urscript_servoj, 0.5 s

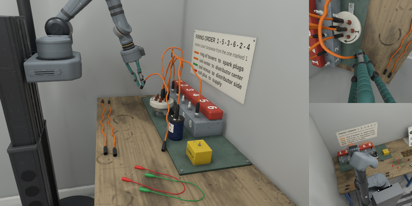R joints -85 93 34 128 -58 -3 94, 461 112 180, 32 -1 -95, -64 -74 -21, 20. Torso joints 937. Base. Camera 174 -991 515, 29 88 -37, 95 -31 3
servoj([-1.4864, 1.6291, 0.6016, 2.2358, -1.0207, -0.0500, 1.6447])
rq_move(216)
set_torso([0.937])
set_base([0.000, 0.000, 0.0000])

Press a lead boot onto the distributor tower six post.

servoj([-1.7531, 2.1349, 0.6901, 2.1511, -0.9377, -0.3923, 1.2178])
rq_move(236)
set_torso([0.936])
set_base([0.000, 0.000, 0.0001])
